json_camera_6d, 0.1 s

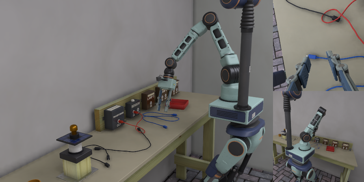R 160 104 1875, -19 98 -9, -83 -12 55, 41. Base. Camera 704, -3 -97 -26
{"arm": {"position": [0.160, 0.104, 1.875], "rotation": [-0.530, -0.178, -0.829, -0.825, -0.115, 0.553], "gripper": 0.041}, "base": [0.000, 0.000, 0.000]}

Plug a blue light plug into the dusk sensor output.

{"arm": {"position": [0.166, 0.109, 1.867], "rotation": [-0.396, -0.171, -0.902, -0.907, -0.079, 0.413], "gripper": 0.041}, "base": [0.000, 0.000, 0.000]}
